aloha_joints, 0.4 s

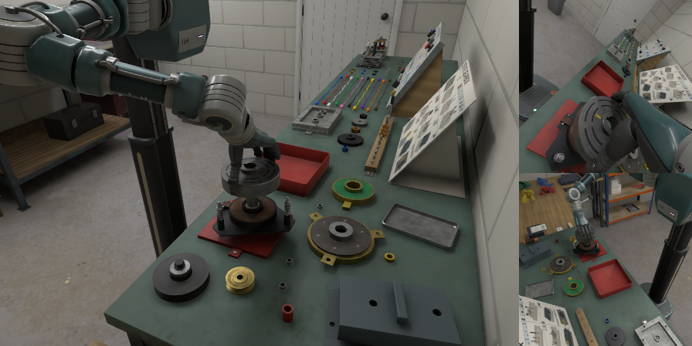R joints 78 78 -96 103 121 -61 -79, 417 -280 152, 0 0 -100, 0 100 0, 96, tips 16 -15 120, 22 119 116, 4 119 118, -12 116 116, -28 111 97. Torso joints 823. Base. Camera 713 -848 534, -37 78 -51, 91 42 -2
[1.362, 1.370, -1.677, 1.799, 2.119, -1.069, -1.384, 1.00, 0.016, -0.015, 0.120, 0.022, 0.119, 0.116, 0.004, 0.119, 0.118, -0.012, 0.116, 0.116, -0.028, 0.111, 0.097, 0.823, 0.000, 0.000, 0.000]

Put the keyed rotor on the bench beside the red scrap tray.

[1.381, 1.379, -1.658, 1.813, 2.122, -1.097, -1.360, 1.00, 0.015, 0.014, 0.125, 0.020, 0.105, 0.121, 0.005, 0.107, 0.120, -0.011, 0.110, 0.118, -0.028, 0.111, 0.097, 0.824, 0.000, 0.000, 0.001]
